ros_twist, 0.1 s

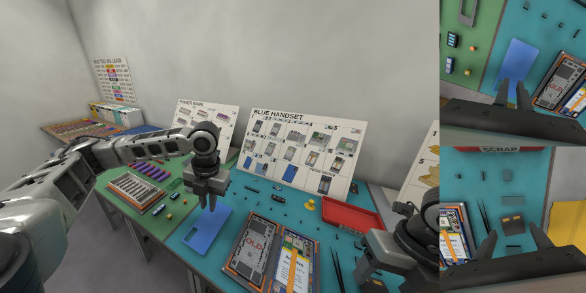R 403 -170 40, 0 0 -100, 20 -98 0, 67. L 357 222 84, 1 1 -100, 16 -99 -1, 17. Base. Camera 119 46 421, 77 45 -46, 50 -87 0

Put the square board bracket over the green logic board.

right_twist: {linear: {x: 0.005, y: -0.008, z: -0.089}, angular: {x: 0.00, y: 0.00, z: 0.00}}
right_gripper: {position: 0.067}
left_twist: {linear: {x: 0.000, y: 0.000, z: 0.000}, angular: {x: 0.00, y: 0.00, z: 0.00}}
left_gripper: {position: 0.017}
cmd_vel: {linear: {x: 0.000, y: 0.000}, angular: {z: 0.00}}
